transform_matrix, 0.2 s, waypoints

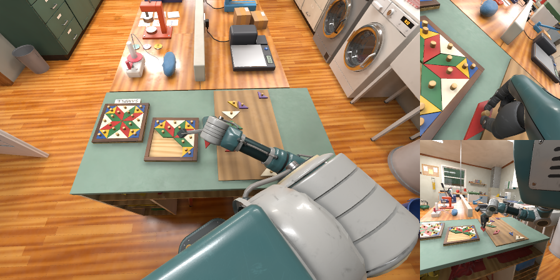R 435 -229 69, -1 -1 -100, 90 -44 0, 2, tips 15 34 124, 16 57 126, 7 44 69, -10 41 61, -22 40 55. Base. Head -32 60. Camera 108 -39 695, 42 -26 -87, -52 -85 0
matrix: 0.437 0.899 -0.007 0.435 0.899 -0.437 -0.008 -0.229 -0.010 -0.003 -1.000 0.069; gripper: 0.002; thumb: 0.015 0.034 0.124; index: 0.016 0.057 0.126; middle: 0.007 0.044 0.069; ring: -0.010 0.041 0.061; little: -0.022 0.040 0.055
base: 0.000 0.000 0.000
head: -0.551 1.052

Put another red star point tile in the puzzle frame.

matrix: 0.278 0.960 -0.006 0.446 0.960 -0.278 -0.005 -0.199 -0.007 -0.004 -1.000 0.069; gripper: 0.000; thumb: 0.016 0.038 0.123; index: 0.017 0.052 0.125; little: -0.022 0.040 0.056
